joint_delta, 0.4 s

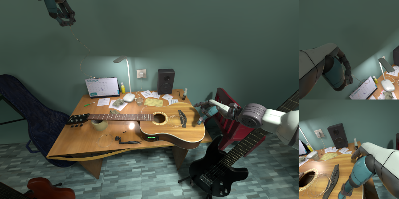R joints 47 84 -41 118 60 -18 75, 654 -350 135, 19 68 -71, 96 -26 1, 85, tips 21 -14 151, 21 130 153, 8 54 92. L joints 142 48 -94 68 103 -58 6, 936 327 567, 17 -20 -97, -93 28 -22, 0, tips 24 -48 133, 28 -66 136, 9 -56 80. Torso joints 424. Base. Head -6 40. Camera 225 -8 636, 76 -8 -64, -10 -99 0

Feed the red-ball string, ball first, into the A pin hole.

Rt500499500i500500500m501500500 L500500500500500500500501t501497498i501504498m500500500 B500500500 E500500
